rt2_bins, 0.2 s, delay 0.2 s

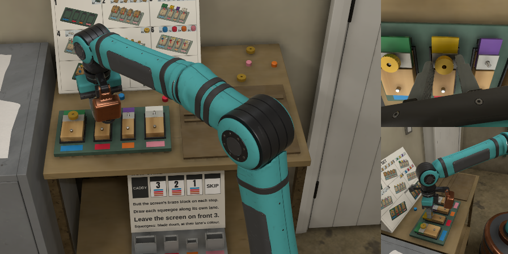R 695 242 54, 0 0 -100, -6 -100 0, 34. Camera -591 485 1211, 68 -26 -69, -37 -93 -1

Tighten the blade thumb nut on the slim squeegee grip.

0 128 129 128 128 128 129 255
